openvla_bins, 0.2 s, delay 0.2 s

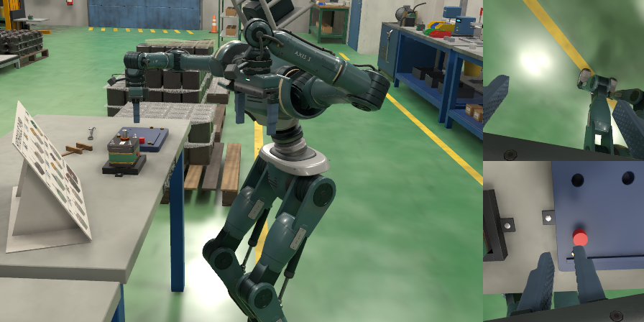R -378 -153 1923, -3 94 33, -16 -33 93, 22. L 32 -87 1250, -2 95 32, -58 -27 76, 110. Base. Camera 623, 3 -94 -33

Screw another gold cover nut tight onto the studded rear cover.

138 128 165 130 53 103 51 128 128 128 128 128 128 255 128 128 128
